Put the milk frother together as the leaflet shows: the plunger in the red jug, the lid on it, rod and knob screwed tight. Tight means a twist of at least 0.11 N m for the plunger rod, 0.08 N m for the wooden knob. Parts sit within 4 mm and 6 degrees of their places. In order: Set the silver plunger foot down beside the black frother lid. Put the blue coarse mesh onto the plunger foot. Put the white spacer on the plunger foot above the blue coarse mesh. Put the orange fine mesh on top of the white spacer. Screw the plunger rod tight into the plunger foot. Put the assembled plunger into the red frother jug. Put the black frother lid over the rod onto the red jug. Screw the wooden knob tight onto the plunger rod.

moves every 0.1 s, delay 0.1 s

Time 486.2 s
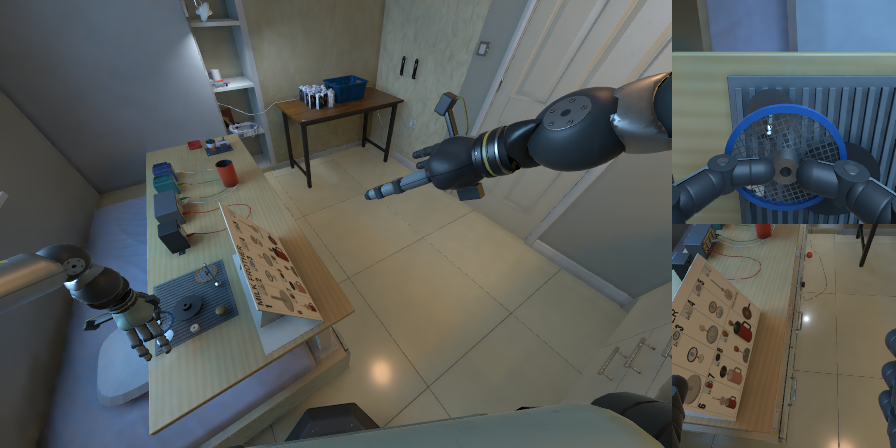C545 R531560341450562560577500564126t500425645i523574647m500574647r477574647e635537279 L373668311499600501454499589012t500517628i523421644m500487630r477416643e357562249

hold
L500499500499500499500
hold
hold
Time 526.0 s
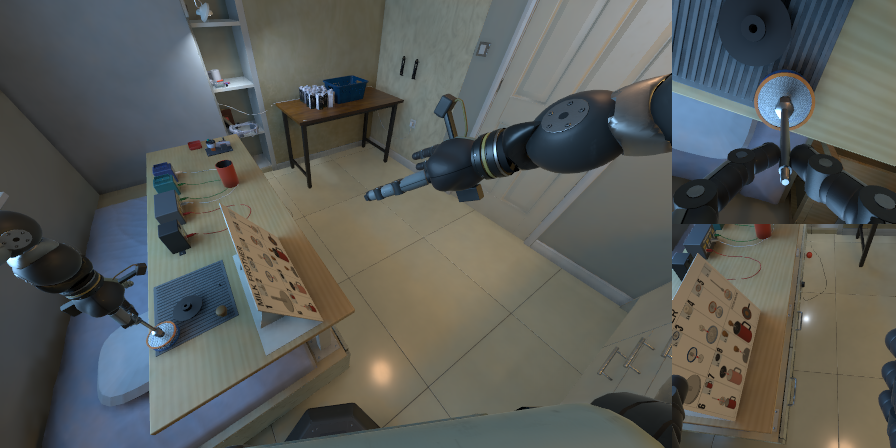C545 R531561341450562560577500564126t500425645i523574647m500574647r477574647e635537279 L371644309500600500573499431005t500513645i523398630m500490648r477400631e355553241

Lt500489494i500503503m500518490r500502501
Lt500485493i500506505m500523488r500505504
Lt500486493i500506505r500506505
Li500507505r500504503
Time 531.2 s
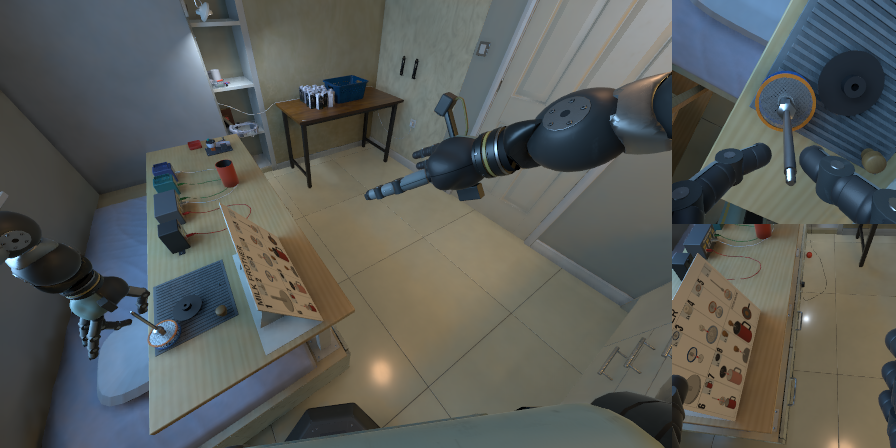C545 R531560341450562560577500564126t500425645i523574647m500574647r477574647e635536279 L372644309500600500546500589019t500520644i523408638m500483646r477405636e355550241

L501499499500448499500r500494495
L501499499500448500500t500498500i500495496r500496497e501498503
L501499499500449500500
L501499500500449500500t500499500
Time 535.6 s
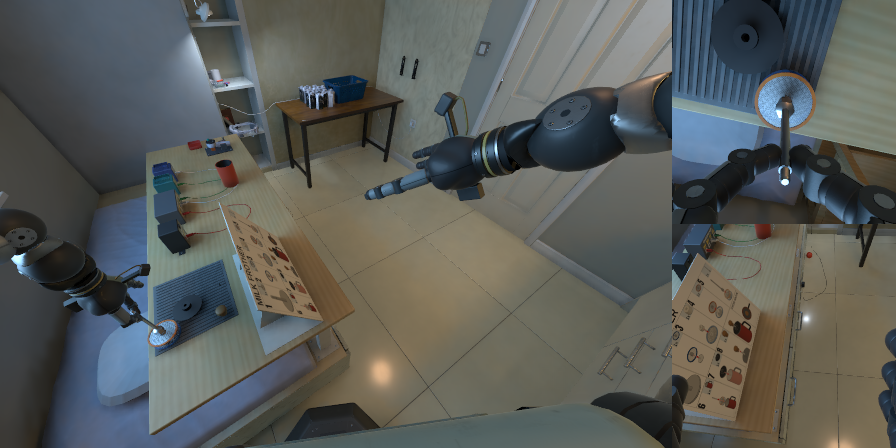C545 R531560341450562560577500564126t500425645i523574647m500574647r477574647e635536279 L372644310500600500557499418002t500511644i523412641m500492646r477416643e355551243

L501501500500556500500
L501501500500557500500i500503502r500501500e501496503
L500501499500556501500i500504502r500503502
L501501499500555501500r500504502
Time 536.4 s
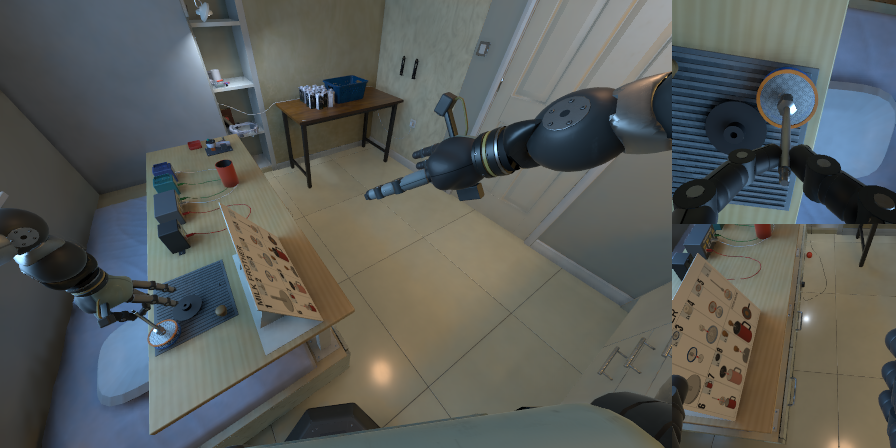C545 R531560341450562560577500564126t500425645i523574647m500574647r477574647e635536279 L373644311500600500413500451002t500511644i523420644m500492646r477417643e355551244

L501501498500556501500i500502501r500504502
L501501498500556500500
L501501498499556500500
L501501498500555501500
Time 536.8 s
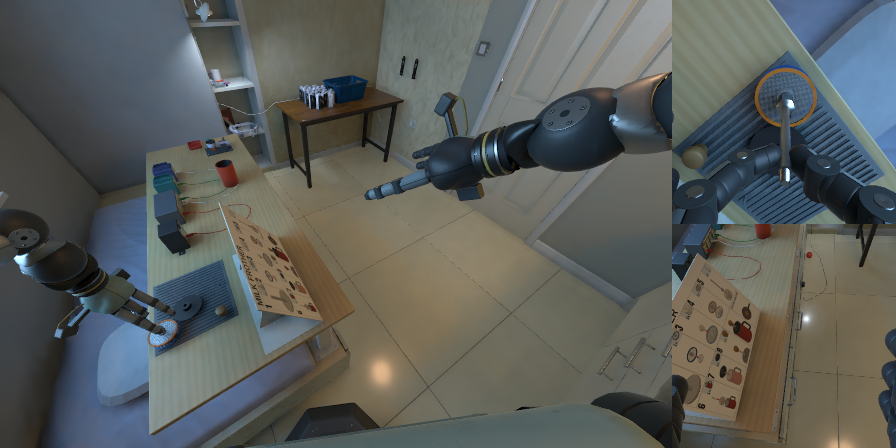C545 R531560341450562560577500564126t500425645i523574647m500574647r477574647e635537279 L373644311500600500405500532002t500511644i523422645m500492646r477421645e355550244

L501501498500556501500e500496500
L501501498500556501500
L501501499500557500500
L500501497500557500500
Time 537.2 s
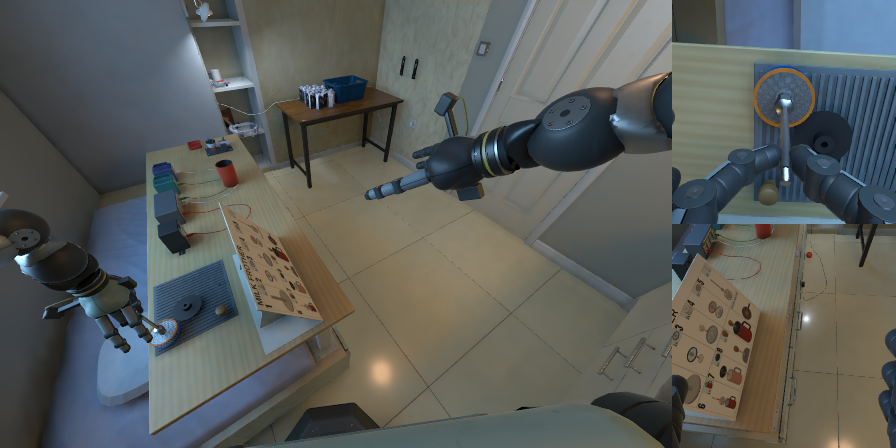C545 R531560341450562560577500564126t500425645i523574647m500574647r477574647e635537279 L373644311500600500461500592002t500511644i523422645m500492646r477421645e355549244

L500501497500555501500
L500501497500556501500
L500501498500556500500e501498502
L500501498500556500500
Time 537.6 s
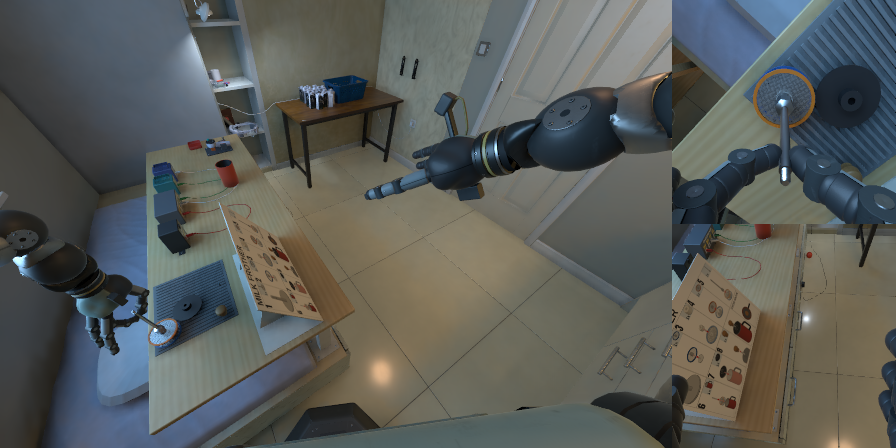C545 R531560341450562560577500564126t500425645i523574647m500574647r477574647e635537279 L373644310500600500542500591002t500511644i523422645m500492646r477421645e355550243

L500501498500555500500
L499501498500556501500
L499501498500552501500e501497502
L500501498500533500500
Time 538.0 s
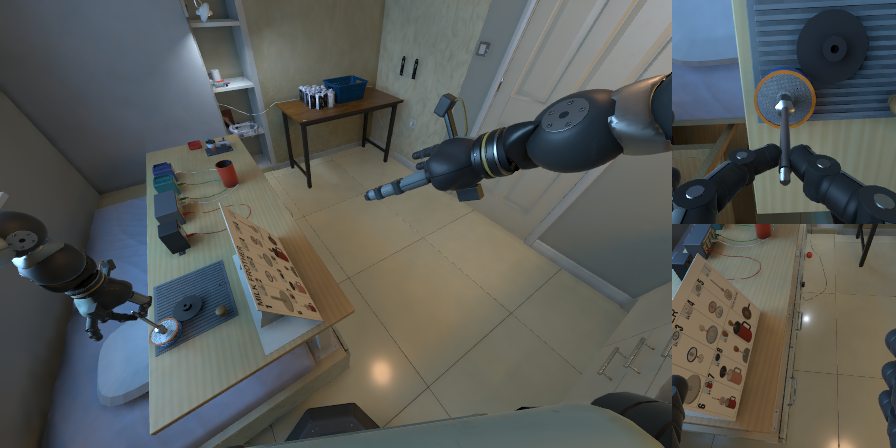C545 R531560341450562560577500564126t500425645i523574647m500574647r477574647e635537279 L372644310500600500595500531002t500511644i523422645m500492646r477421645e355550243

L500501498500512500500
hold
hold
L501500500t500489495m500517492r500501500
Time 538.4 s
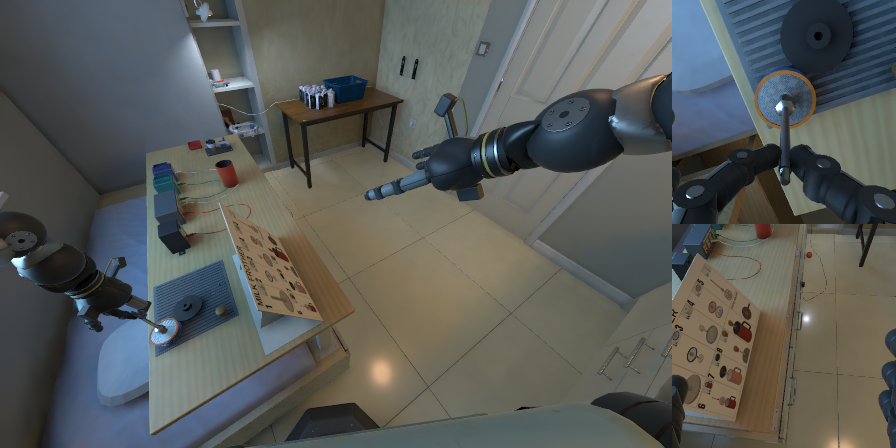C545 R531560341450562560577500564126t500425645i523574647m500574647r477574647e635537279 L372644310500600501599500512002t500511644i523422645m500492646r477421645e355549243

L501498501499500499500t500496499m500506498
Lt500501500m500499500r500499500
L500499499500495500500r500499500
L500499498500476500500t500501499
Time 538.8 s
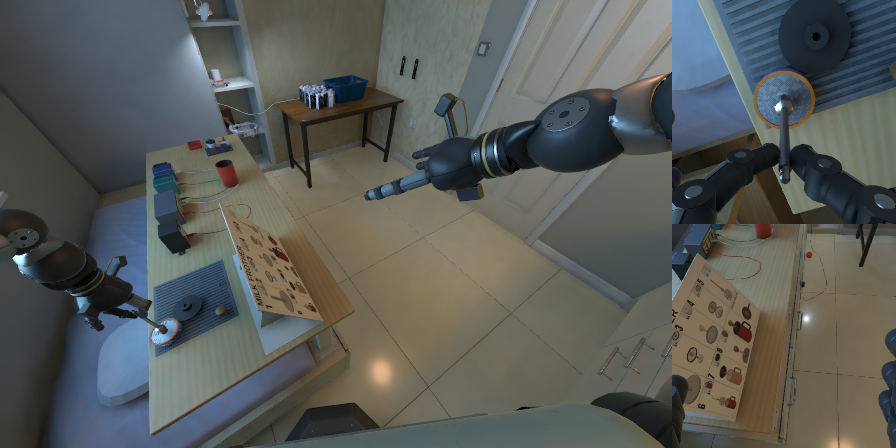C545 R531560341450562560577500564126t500425645i523574647m500574647r477574647e635537278 L373644311501600500599499513005t500513645i523422645m500490647r477421645e355549244

L501499498500457500500m500500499
L501499499500448500500t500503500m500498500
L500499499500445500500t500507500i500492496m500492500r500492496
L500499499500444500500i500486492m500493500r500487492e500497500
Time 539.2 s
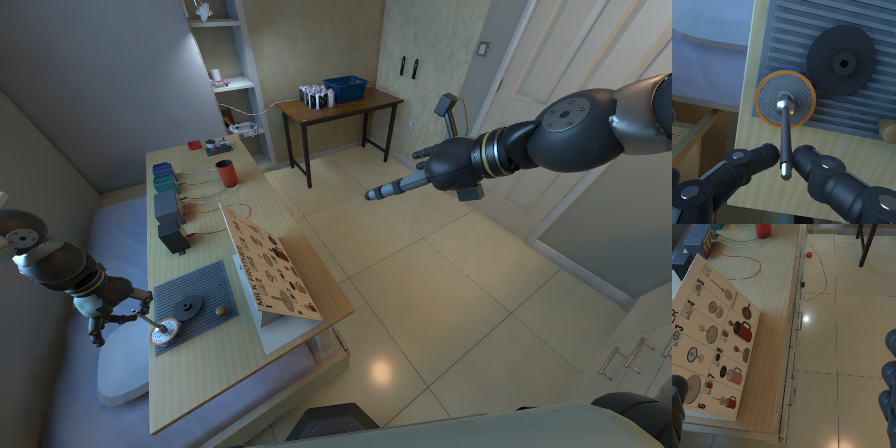C545 R531560341450562560577500564126t500425645i523574647m500574647r477574647e635537279 L373644310500600500572500569008t500515645i523422645m500489646r477421645e355550243

L501499499500444500500t500504500i500483489r500483489
L501498500500445500500i500487491r500485490
L501500498500445499500t500499500i500489492r500490492
L500499499501445499500t500499500r500495495
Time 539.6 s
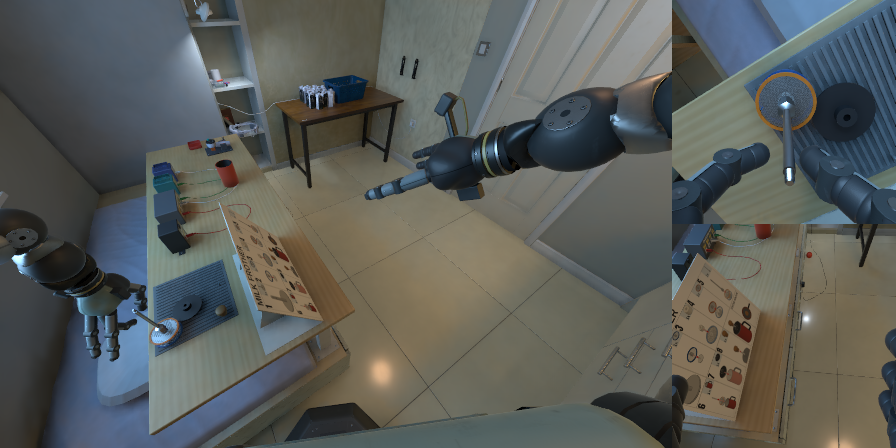C545 R531560341450562560577500564126t500425645i523574647m500574647r477574647e635536279 L372644310500600500496500600019t500520645i523404634m500483646r477401633e355549243

L500499499500445500500i500495496r500496497
L501499499500445500500r500498498
L501499500500445500500r500496496e501498503
L501499500500445500500
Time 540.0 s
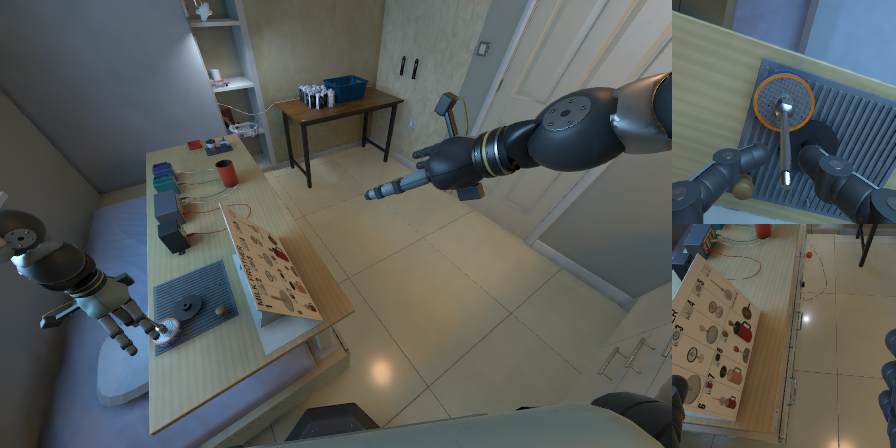C545 R531560341450562560577500564126t500425645i523574647m500574647r477574647e635536279 L372644310500600500423500564019t500519645i523398630m500482646r477400631e355551243

L501499500500445500500r500498498
L501500498500445499500
L500499498501446500500
L500499499500445500500e500498502
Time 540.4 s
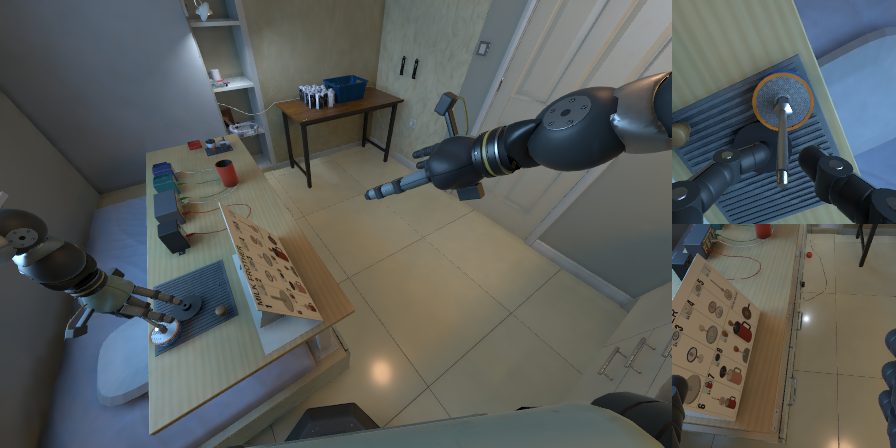C545 R531560341450562560577500564126t500425645i523574647m500574647r477574647e635536279 L373644310500600500401500486019t500519645i523398630m500482646r477398629e355551243

L501499499500445499500
L501499500500445499500
L500499499500445500500
L500499499500445500500
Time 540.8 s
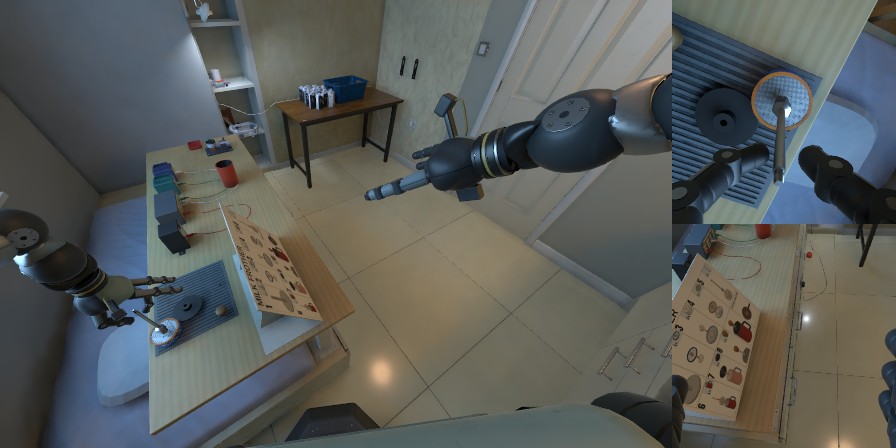C545 R531560341450562560577500564126t500425645i523574647m500574647r477574647e635537279 L373644311500600500443500418019t500519645i523398630m500482646r477398629e355551243

L501499499500445500500e500497501
L501499499500445500500
L501498499501444500500
L500499498500445500500
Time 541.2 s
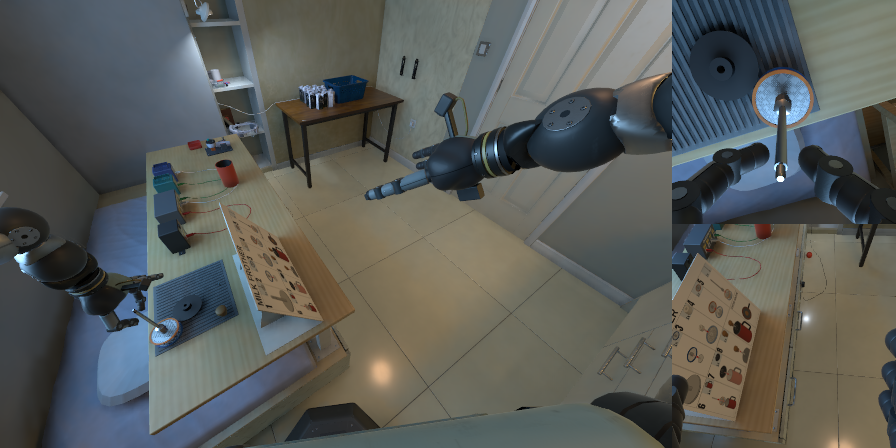C545 R531560341450562560577500564126t500425645i523574647m500574647r477574647e635537279 L373644311500600499523499403019t500519645i523398630m500482646r477398629e355551244

L500500499500449499500
L501499500501468500500
L501499499500488500500
hold
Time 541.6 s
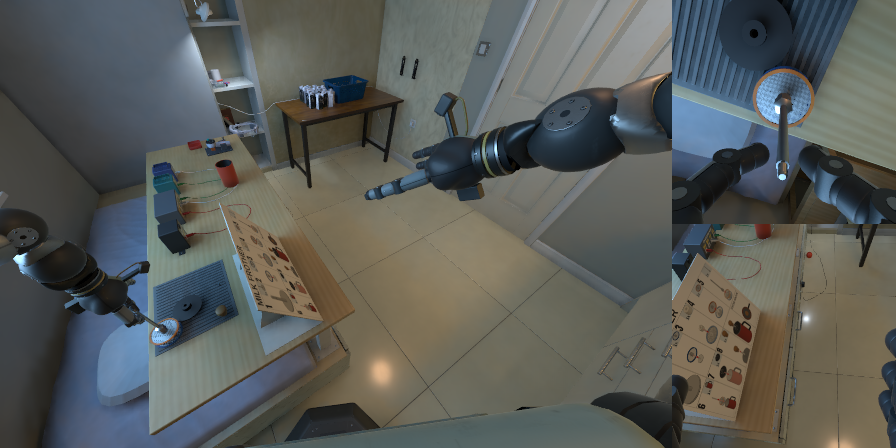C545 R531560341450562560577500564126t500425645i523574647m500574647r477574647e635537279 L373644310500600500574500433019t500519645i523398630m500482646r477398629e355552243

hold
L501499500501501500500t500499500m500501500
L501499501t500496500m500504500
L501499502
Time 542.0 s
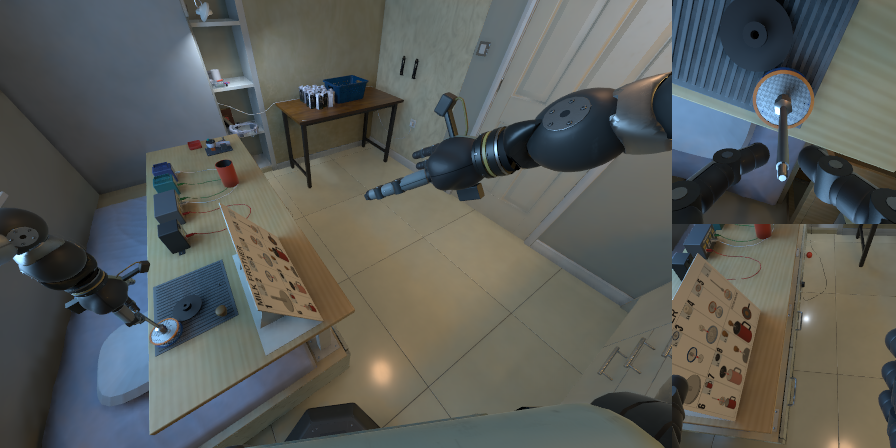C545 R531560341450562560577500564126t500425645i523574647m500574647r477574647e635537279 L373644311500600500574500433018t500519645i523398630m500483646r477398629e355552243

L501499502t500496500m500504500
L501499501500501500500t500496500m500504500
Lt500496500m500504500
Lt500496500m500505500
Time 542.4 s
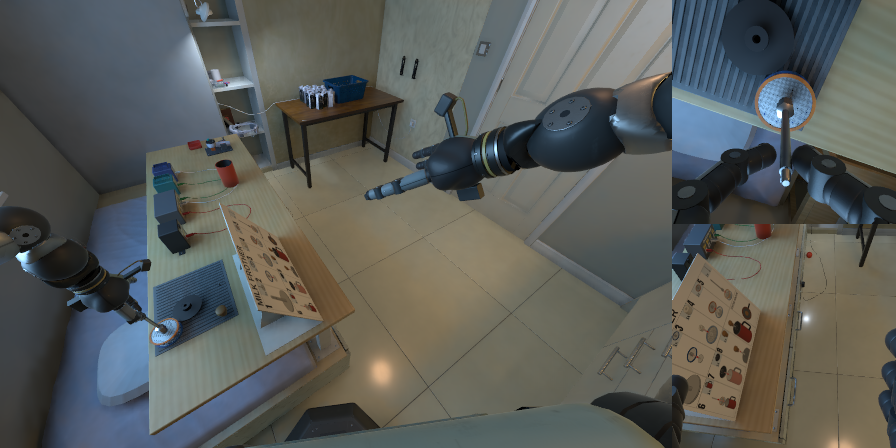C545 R531560341450562560577500564126t500425645i523574647m500574647r477574647e635537279 L373644312500600500573500432008t500514645i523398630m500488646r477398629e355552244

L500499498501501501500t500496500m500505500
Lt500499500m500501500
L501499499500500500500t500495498i500502502m500509496r500502502
Lt500489495i500506505m500517491r500505504
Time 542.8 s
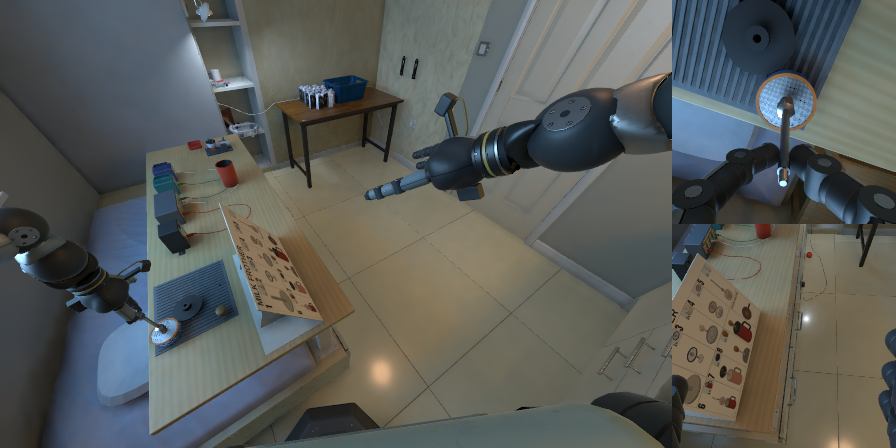C545 R531560341450562560577500564126t500425645i523574647m500574647r477574647e635537279 L373644312500600501573501431005t500512645i523398630m500490647r477398629e355552244

Lt500486493m500521488r500506505
Li500506505m500520489r500506505
L500499499t500486494i500506505m500520490r500506505
L500499499500501500500i500507505r500507505
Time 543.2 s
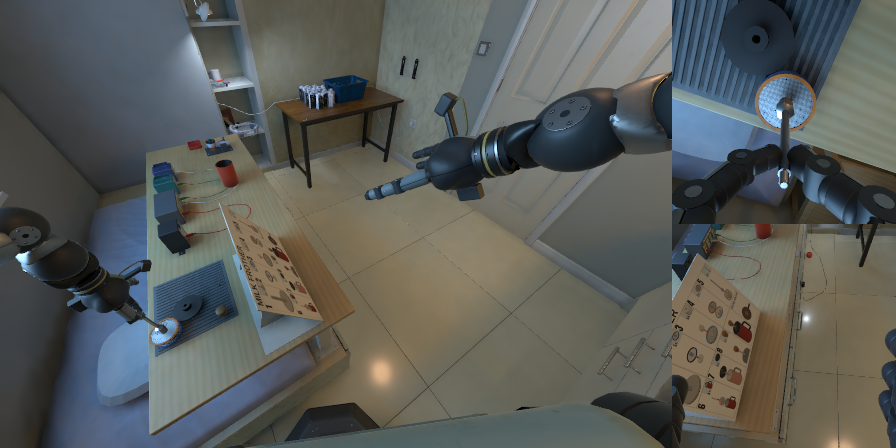C545 R531560341450562560577500564126t500425645i523574647m500574647r477574647e635536278 L373644312500600500573500432001t500511644i523404635m500492646r477404634e355552244

L501501499r500507504
L501503499500504500500r500507504
L501503499500523500500i500504503r500507504e501496502
L500502498500543500500i500505503r500507504
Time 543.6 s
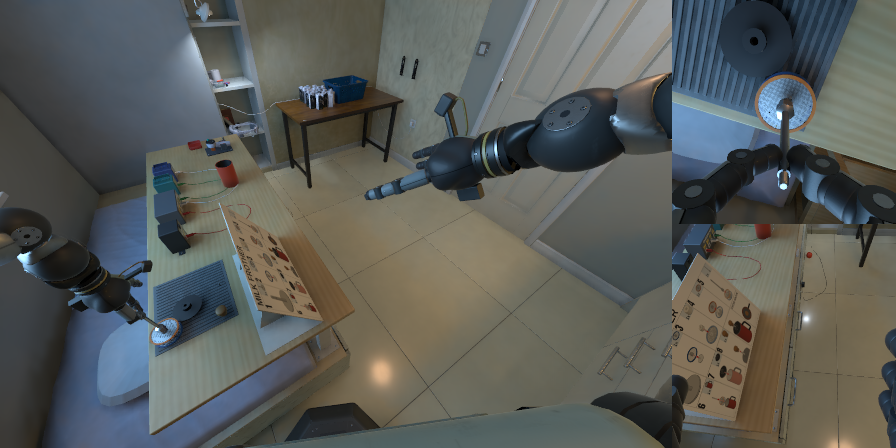C545 R531560341450562560577500564126t500425645i523574647m500574647r477574647e635537279 L373644312500600500567500426001t500511644i523411639m500492646r477412640e355552244

L500502498500552501500i500503502r500507504
L500502498500555501500i500501500r500507503
L500502498500557500500i500501500
L500502498499556500500
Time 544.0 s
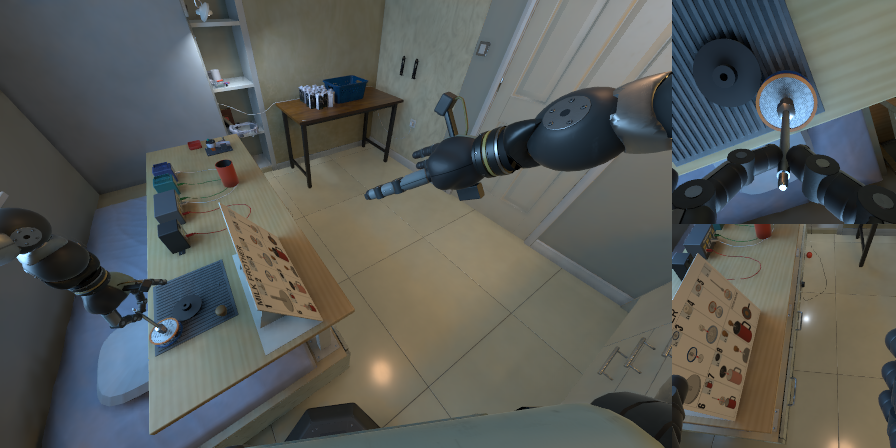C545 R531560341450562560577500564126t500425645i523574647m500574647r477574647e635536279 L373644312500600501497501400001t500511644i523414642m500492646r477421644e355551244

L500502498500556501500i500504502e502496503
L500502498500557501500
L500502498500556500500i500504502
L499502498499556500500
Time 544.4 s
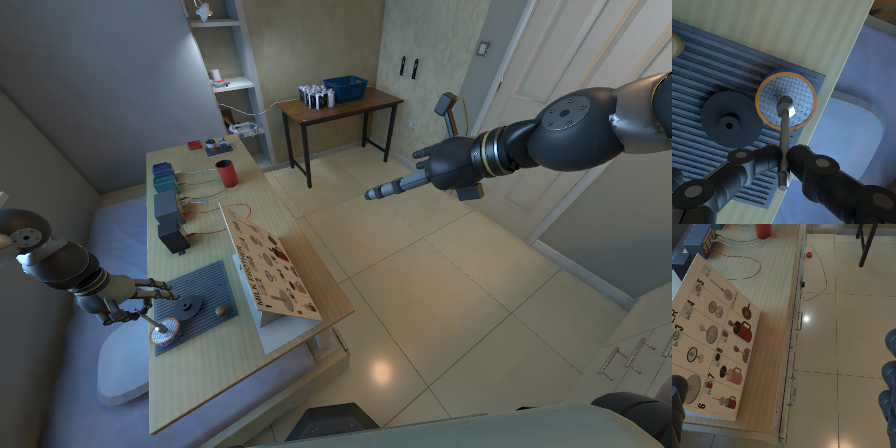C545 R531560341450562560577500564126t500425645i523574647m500574647r477574647e635536279 L373644311500600500423500436001t500511644i523418643m500492646r477423645e355550244

L499502499500556500500
L500502499500556500500i500502501
L500502498500556501500
L500502498500556501500e502497504
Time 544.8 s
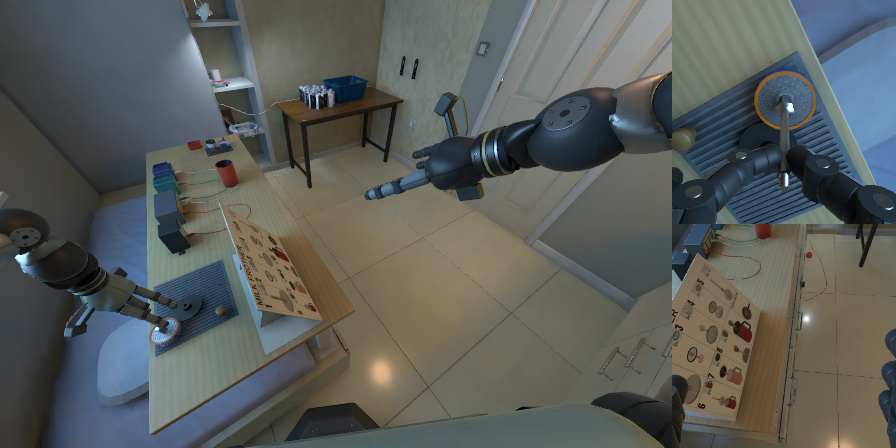C545 R531560341450562560577500564126t500425645i523574647m500574647r477574647e635537279 L373644311501600500401501514001t500511644i523420645m500492646r477423645e355550244

L500502499500556501500
L500502499500555500500
L500502498499556500500
L500502498500557501500
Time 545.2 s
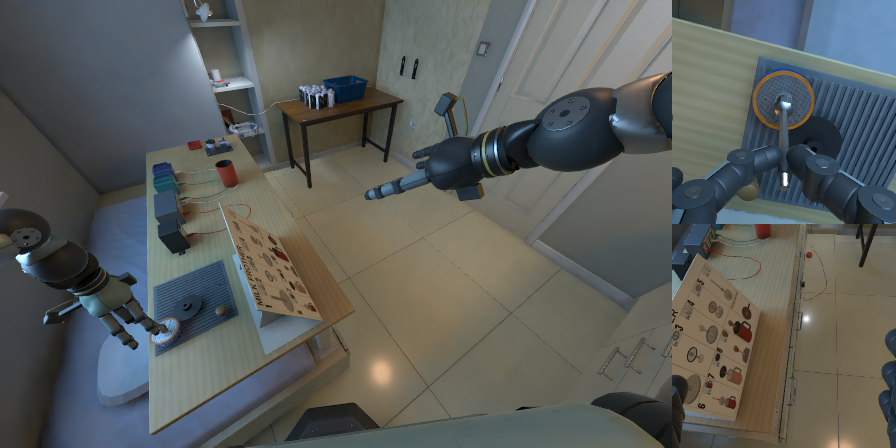C545 R531560341450562560577500564126t500425645i523574647m500574647r477574647e635537279 L373644311500600500444500583001t500511644i523421645m500492646r477423645e355550244

L500502499500555501500e501496503
L500502499500556500500
L500502499500556500500
L501502499500556501500
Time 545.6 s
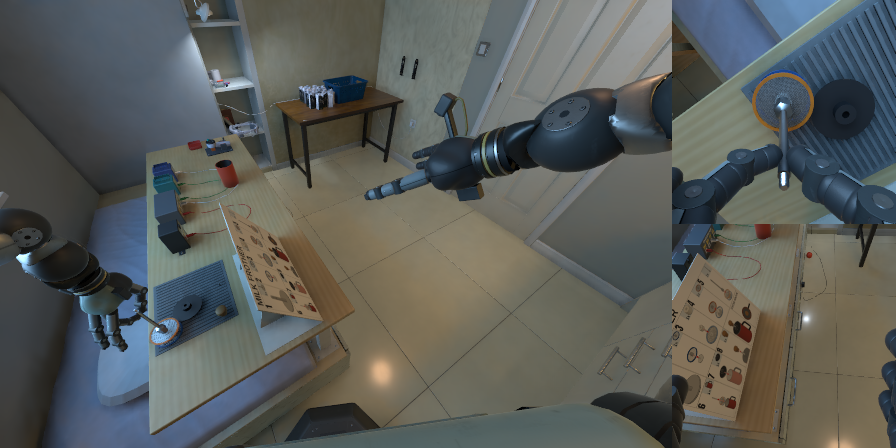C545 R531560341450562560577500564126t500425645i523574647m500574647r477574647e635537279 L372645312500600500524500597001t500510644i523421645m500492646r477423645e355549245

L501502499500555501500
L501502499500556500500e502496504
L501502499500556500500
L501502499500552501500
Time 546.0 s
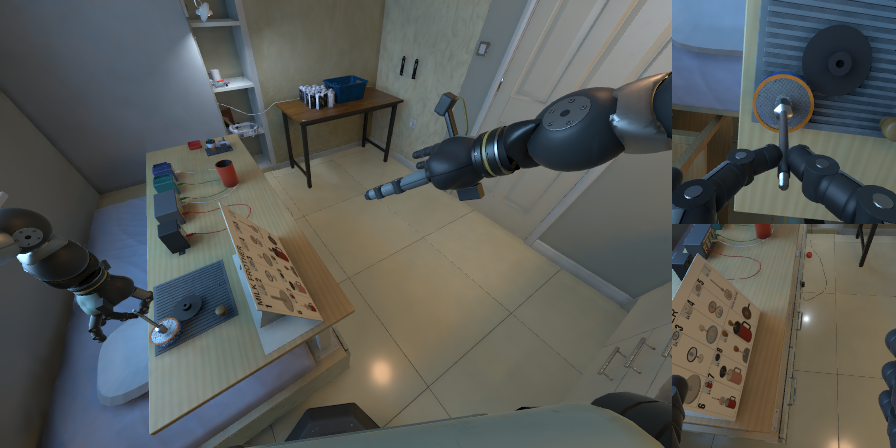C545 R531560341450562560577500564126t500425645i523574647m500574647r477574647e635536279 L372644312500600500588500548001t500510644i523421645m500491646r477423645e356548245

L500502498500534501500
hold
hold
hold
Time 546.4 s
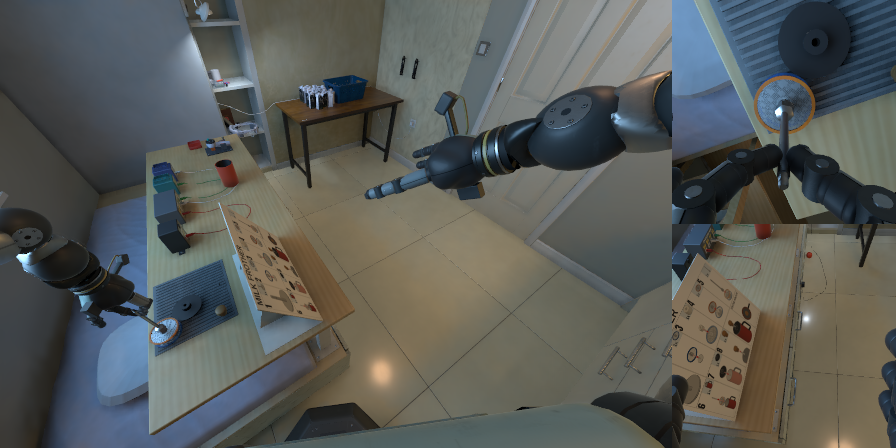C545 R531560341450562560577500564126t500425645i523574647m500574647r477574647e635536279 L372644312499600501599501510001t500510644i523421645m500491646r477423645e356548245

L500499498499500499500t500493497m500511496
L500497499t500501500m500501500
Lm500500499
L500498499500499500500m500500499
Lt500500499m500500499
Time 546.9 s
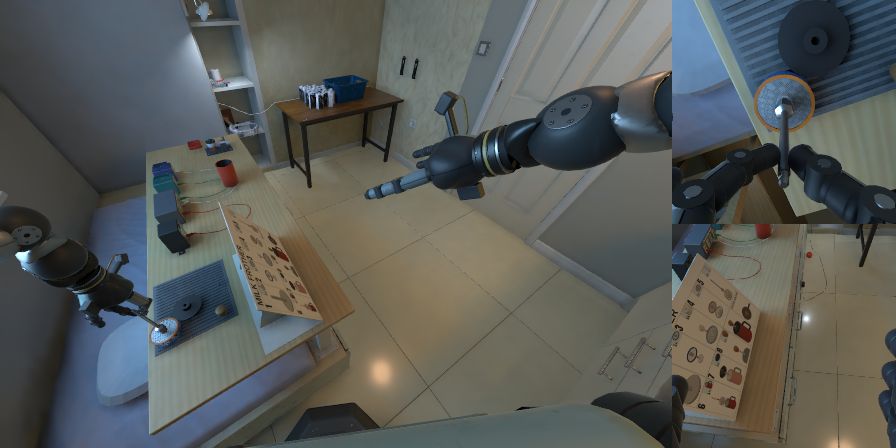C545 R531560341450562560577500564126t500425645i523574647m500574647r477574647e635536279 L372644312500600500599500510004t500512645i523421645m500490646r477423645e356547245

Lt500501500i500498499m500499500r500498499
Lt500505500i500496498m500495500r500495498
Lt500507500i500487492m500493500r500486493
Li500484490r500483491
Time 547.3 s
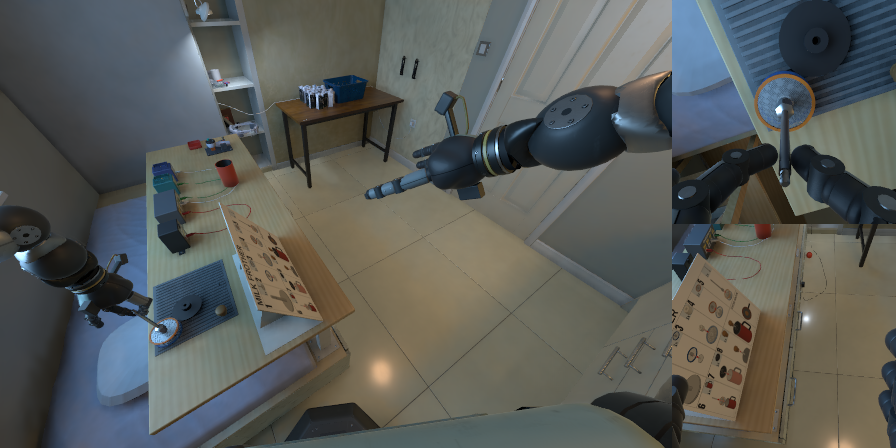C545 R531560341450562560577500564126t500425645i523574647m500574647r477574647e635536279 L372643312500600500599500511010t500515645i523418644m500487646r477419643e356547245

Lt500503500i500487491r500487491
Lt500498501i500487490m500501501r500488490
Lt500496500m500504500
Lt500495500m500504500
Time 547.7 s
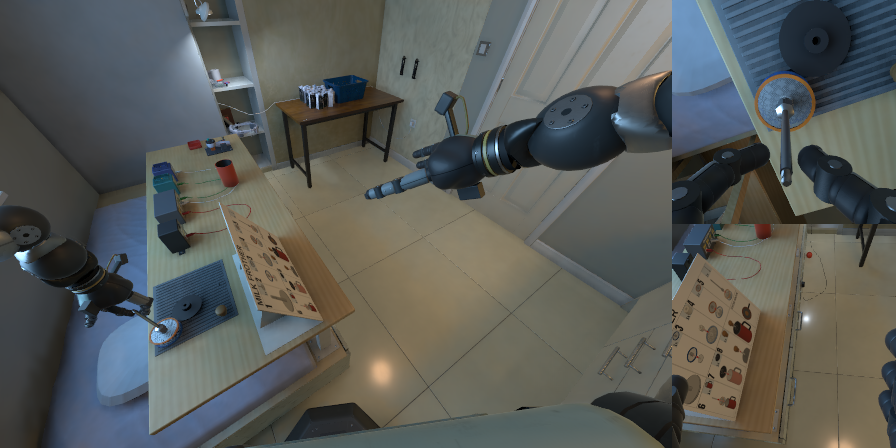C545 R531560341450562560577500564126t500425645i523574647m500574647r477574647e635536279 L372643312500600500599500511017t500518645i523401632m500483646r477404635e356547245

L501500498t500495500m500505500
Lt500495500m500504500
L501500498500501500500t500495500m500504500
L501499499t500495500m500505500
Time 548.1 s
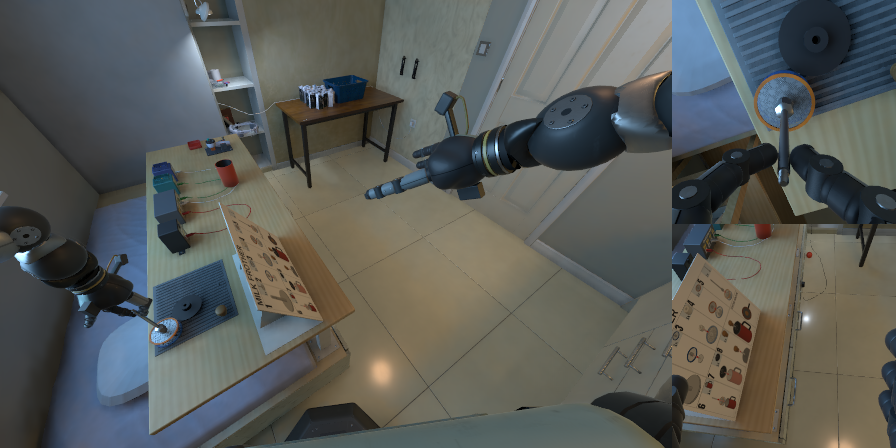C545 R531560341450562560577500564126t500425645i523574647m500574647r477574647e635536279 L372644312500600500599500511006t500513645i523397629m500488646r477402634e356548245

Lt500498499m500503499
L501499499500501500500t500493497i500504503m500512495r500497498
Lt500488494i500506505m500519490r500501500
Lt500486493i500506505m500521489r500504503
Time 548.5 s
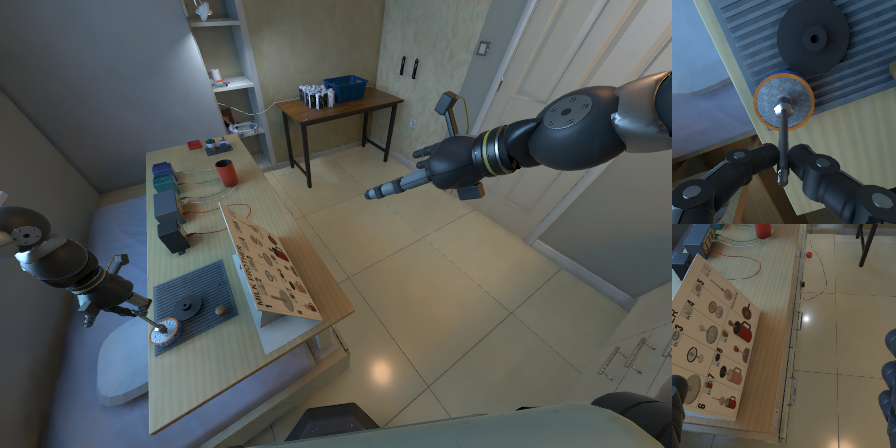C545 R531560341450562560577500564126t500425645i523574647m500574647r477574647e635536279 L373644311500600499600500509003t500511645i523400631m500490646r477401633e356547245

Lt500485493i500506505m500521489r500506505
Lt500488495i500506505m500518492r500507505
Lt500492497i500504503m500511495r500504503
L500498499501499500500t500498499i500499499m500504499r500499499
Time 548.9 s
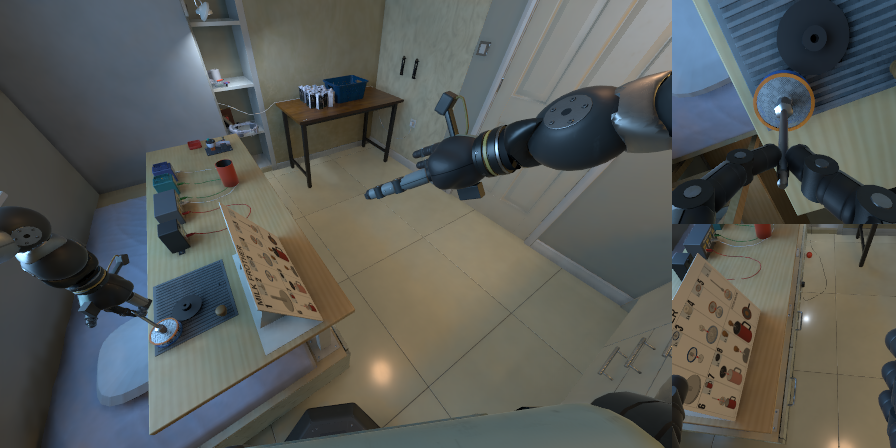C545 R531560341450562560577500564126t500425645i523574647m500574647r477574647e635536279 L373644311500600499600500509002t500510645i523406637m500491646r477409638e356548245

Lt500501500i500496497m500500499r500495496
Lm500500499r500496497
Lt500501499m500500499
Lm500499500
L501499499500499500500t500503500m500498500
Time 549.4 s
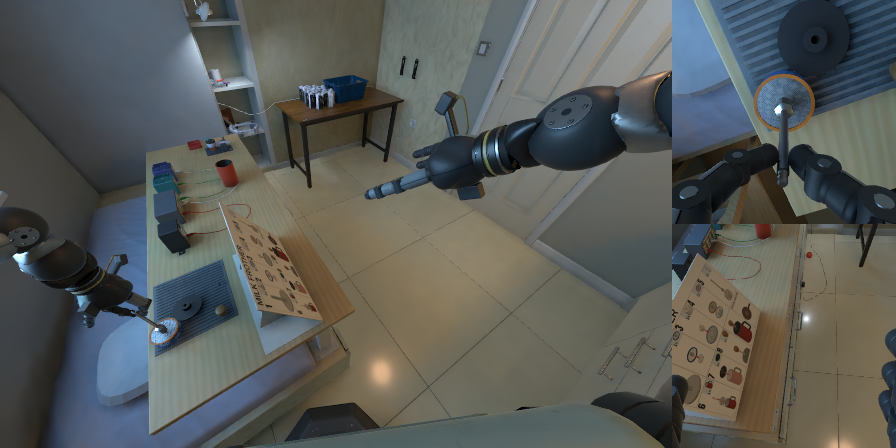C545 R531560341450562560577500564126t500425645i523574647m500574647r477574647e635536279 L373644311500600500600500510006t500512645i523403634m500489646r477405635e356548244

Lt500507500i500498498m500494500r500498498
Li500496497r500496496
Lt500504500i500496496r500495496
Li500497497r500495496
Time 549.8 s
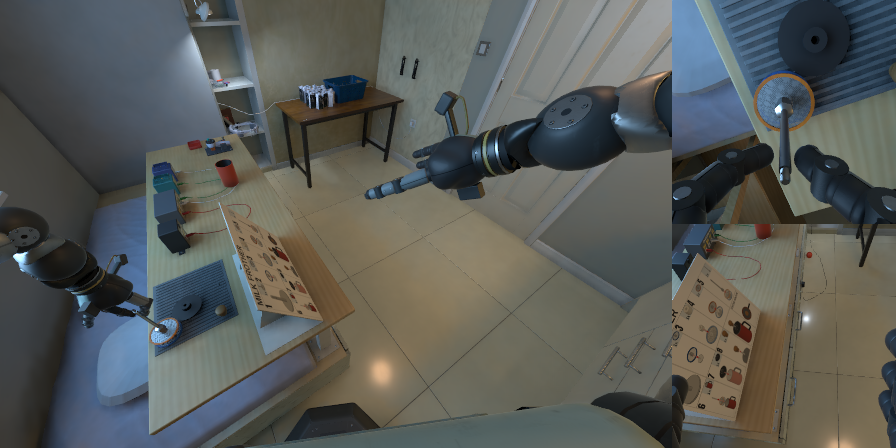C545 R531560341450562560577500564126t500425645i523574647m500574647r477574647e635536279 L373644311500600500599500511015t500517645i523401633m500484646r477403634e356548244

Lt500499500i500497498m500501500r500496497
Lt500496500m500504500
hold
L501499498500501501500t500496500m500504500
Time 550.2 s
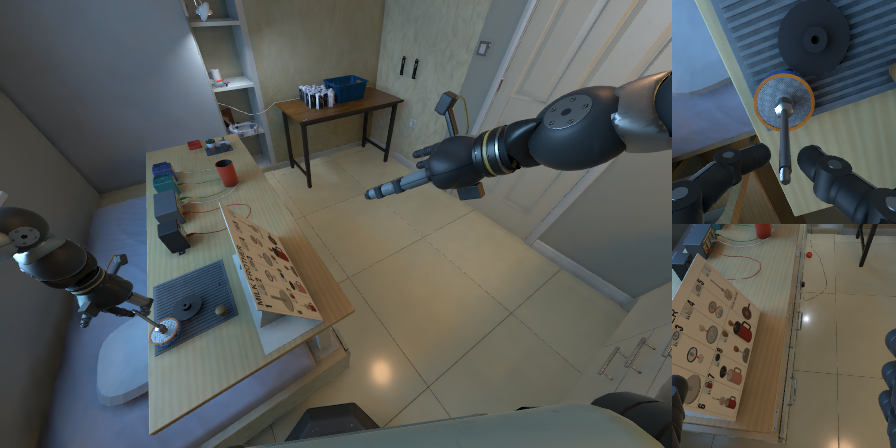C545 R531560341450562560577500564126t500425645i523574647m500574647r477574647e635536279 L373644311500600500599500511016t500518645i523397629m500484646r477397629e356548244

Lt500496500m500504500
Lt500496500
L500500499501501500500t500496500m500504500
Lt500498500m500504500
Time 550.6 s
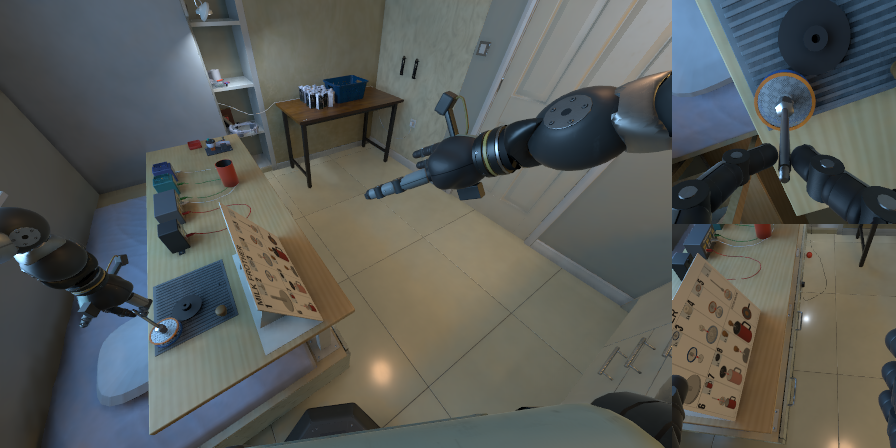C545 R531560341450562560577500564126t500425645i523574647m500574647r477574647e635536279 L373644311500600500600500510007t500513645i523397629m500489646r477397629e356548244

L501499498t500498499m500503499
Lt500492497i500505504m500511495r500503502
Lt500487494i500506505m500519490r500506505
Lt500486493i500506505m500520489r500506505
